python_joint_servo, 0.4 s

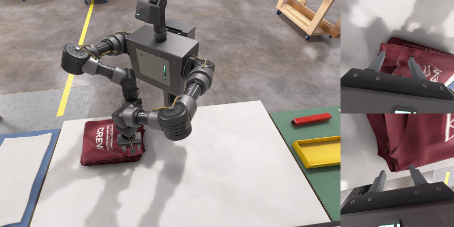R joints 111 -8 -113 133 -63 0 4, 315 -47 115, 5 -8 -100, 67 -74 10, 64. L joints 103 16 -111 108 -65 4 43, 493 96 117, 5 -8 -100, 67 -74 10, 64. Torso joints 719. Base. Camera 718 523 956, -50 -36 -79, -56 83 -3
right.servo_j([1.935, -0.138, -1.969, 2.322, -1.097, 0.001, 0.078])
right.gripper.move(0.064)
left.servo_j([1.799, 0.282, -1.939, 1.878, -1.135, 0.067, 0.746])
left.gripper.move(0.064)
torso.move(0.719)
base.move(0.000, 0.000, 0.000)

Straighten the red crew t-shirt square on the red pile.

right.servo_j([1.935, -0.050, -1.971, 2.330, -1.080, 0.006, 0.001])
left.servo_j([1.810, 0.222, -1.940, 1.791, -1.164, 0.127, 0.723])
